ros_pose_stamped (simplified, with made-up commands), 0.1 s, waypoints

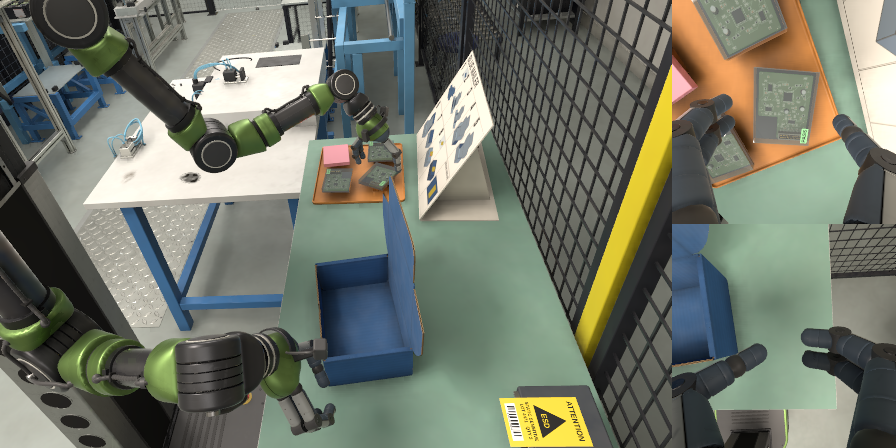R 497 -287 132, 50 0 -87, 1 -100 0, 30, tips 0 -24 130, 12 23 131, -12 23 131. L 617 437 72, 10 14 -99, 83 -56 0, 100, tips 0 59 146, 12 -58 147, -12 -58 147. Base. Camera 577 -667 788, -7 77 -64, 100 0 -10
right_pose: {position: {x: 0.4973, y: -0.2873, z: 0.1324}, orientation: {x: -0.966, y: -0.005, z: -0.258, w: 0.001}}
right_gripper: {position: 0.0303}
right_thumb: {thumb_x: 0.0000, thumb_y: -0.0240, thumb_z: 0.1296}
right_index: {index_x: 0.0115, index_y: 0.0232, index_z: 0.1310}
right_middle: {middle_x: -0.0115, middle_y: 0.0235, middle_z: 0.1307}
left_pose: {position: {x: 0.6172, y: 0.4375, z: 0.0719}, orientation: {x: -0.881, y: -0.466, z: -0.077, w: 0.039}}
left_gripper: {position: 0.1002}
left_thumb: {thumb_x: 0.0000, thumb_y: 0.0592, thumb_z: 0.1457}
left_index: {index_x: 0.0115, index_y: -0.0582, index_z: 0.1467}
left_middle: {middle_x: -0.0115, middle_y: -0.0580, middle_z: 0.1470}
base: {forward: 0.0000, left: 0.0000, turn_left: 0.000}

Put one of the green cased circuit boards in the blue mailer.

right_pose: {position: {x: 0.4973, y: -0.2872, z: 0.1324}, orientation: {x: -0.966, y: -0.005, z: -0.258, w: 0.001}}
right_gripper: {position: 0.0299}
right_thumb: {thumb_x: 0.0000, thumb_y: -0.0241, thumb_z: 0.1286}
right_index: {index_x: 0.0115, index_y: 0.0238, index_z: 0.1309}
right_middle: {middle_x: -0.0115, middle_y: 0.0239, middle_z: 0.1306}
left_pose: {position: {x: 0.6171, y: 0.4358, z: 0.0350}, orientation: {x: -0.881, y: -0.465, z: -0.077, w: 0.039}}
left_gripper: {position: 0.0865}
left_thumb: {thumb_x: 0.0000, thumb_y: 0.0502, thumb_z: 0.1457}
left_index: {index_x: 0.0115, index_y: -0.0482, index_z: 0.1467}
left_middle: {middle_x: -0.0115, middle_y: -0.0490, middle_z: 0.1470}
base: {forward: 0.0001, left: -0.0001, turn_left: 0.000}
